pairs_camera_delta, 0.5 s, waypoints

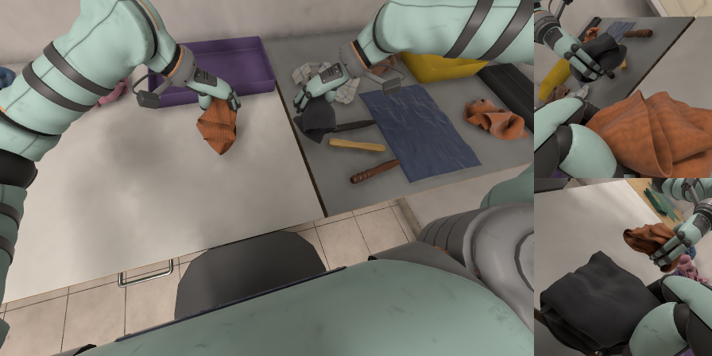R 106 -159 436, -6 38 92, -99 11 -10, 22, tips 13 21 104, 17 53 105, 3 56 105. L -103 -142 415, -6 38 92, -98 16 -13, 19, tips 13 -22 104, 17 -53 105, 3 -55 105. Base. Head -15 55. Camera 1254, 6 -38 -92

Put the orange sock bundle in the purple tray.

R: position x=-11 y=-14 z=+3 rotation rx=-0.3 ry=+1.5 rz=+3.7 grip=-2 thumb thumb_x=+0 thumb_y=+1 thumb_z=+1 index index_x=+0 index_y=-1 index_z=-1 middle middle_x=+0 middle_y=+0 middle_z=+0 | L: position x=-11 y=-11 z=+2 rotation rx=+0.2 ry=-1.7 rz=-4.2 grip=-2 thumb thumb_x=+0 thumb_y=-2 thumb_z=-1 index index_x=+0 index_y=+1 index_z=+0 middle middle_x=+0 middle_y=+1 middle_z=+0 | base forward=+0 left=+0 turn_left=+0.0 | head pan=+0.5 tilt=-0.3
